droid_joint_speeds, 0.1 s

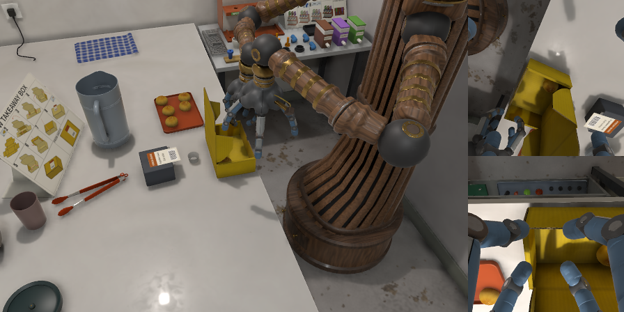R joints 39 58 -95 120 52 -101 34, 551 -57 867, 13 -1 -99, 71 70 8, 61, tips 0 -40 179, 40 0 179, 0 40 179, -40 0 179. L joints 58 80 -83 124 87 -98 -45, 565 232 1047, 0 -6 -100, 33 94 -5, 195, tips 0 109 179, 110 0 179, 0 -110 179, -110 0 179. Torso joints 348. Base. Camera 876 1127 1836, -18 -70 -69, -97 25 0

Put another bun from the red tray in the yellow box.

[0.61, 0.09, -0.08, 0.09, 0.24, 0.17, -0.36, 0.68, 0.000, 0.000, 0.000, 0.000, 0.000, 0.000, 0.000, 0.000, 0.000, 0.000, 0.000, 0.000, 0.00, 0.02, 0.03, -0.01, 0.03, -0.01, 0.00, 0.00, 0.000, 0.000, 0.000, 0.000, 0.000, 0.000, 0.000, 0.000, 0.000, 0.000, 0.000, 0.000, -0.017, 0.000, 0.000, 0.00]
